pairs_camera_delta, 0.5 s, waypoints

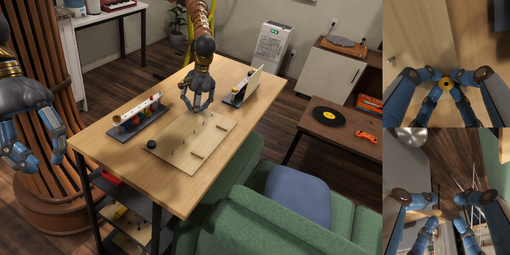R -321 68 575, 29 93 22, 90 -18 -40, 49, tips 0 -35 179, 34 0 179, 0 34 179, -34 0 179. L 21 -94 1177, -11 76 64, -99 -9 -6, 27, tips 0 24 180, 23 0 180, 0 -23 180, -23 0 181. Camera 703, 11 -76 -64

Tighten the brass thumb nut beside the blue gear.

R: position x=+0 y=+0 z=+0 grip=-1 index index_x=+1 index_y=+0 index_z=+0 middle middle_x=+0 middle_y=+0 middle_z=+0 ring ring_x=+0 ring_y=+0 ring_z=+0 | L: position x=+3 y=-16 z=-14 grip=-17 thumb thumb_x=+0 thumb_y=-10 thumb_z=-5 index index_x=-15 index_y=+0 index_z=-8 middle middle_x=+0 middle_y=+13 middle_z=-8 ring ring_x=+15 ring_y=+0 ring_z=-8
